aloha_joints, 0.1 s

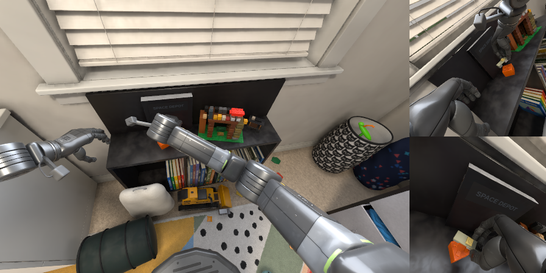R joints 66 3 -56 75 4 -82 74, 664 8 82, 11 11 -99, 94 -34 7, 17, tips 14 30 124, 23 63 125, 6 62 126, -10 43 56, -22 42 50. L joints 117 59 -130 102 45 -8 47, 600 243 122, 21 -15 -97, -79 55 -26, 57, tips 14 -11 124, 21 -82 125, 4 -82 125, -13 -83 121, -28 -85 109. Torso joints 99. Camera 232 -18 628, 57 -19 -80, -22 -97 7
[2.038, 1.029, -2.266, 1.775, 0.781, -0.134, 0.821, 0.59, 0.014, -0.011, 0.124, 0.021, -0.082, 0.125, 0.004, -0.082, 0.125, -0.013, -0.083, 0.121, -0.028, -0.085, 0.109, 1.149, 0.055, -0.975, 1.313, 0.063, -1.432, 1.296, 0.18, 0.014, 0.030, 0.124, 0.023, 0.063, 0.125, 0.006, 0.062, 0.126, -0.010, 0.043, 0.056, -0.022, 0.042, 0.050, 0.099]

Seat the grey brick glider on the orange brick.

[2.038, 1.029, -2.266, 1.776, 0.781, -0.134, 0.821, 0.59, 0.015, -0.011, 0.124, 0.021, -0.083, 0.125, 0.004, -0.082, 0.125, -0.012, -0.084, 0.121, -0.028, -0.085, 0.109, 1.137, 0.067, -0.982, 1.298, 0.069, -1.377, 1.270, 0.03, 0.015, 0.043, 0.120, 0.023, 0.056, 0.123, 0.005, 0.056, 0.123, -0.010, 0.043, 0.056, -0.022, 0.042, 0.050, 0.099]
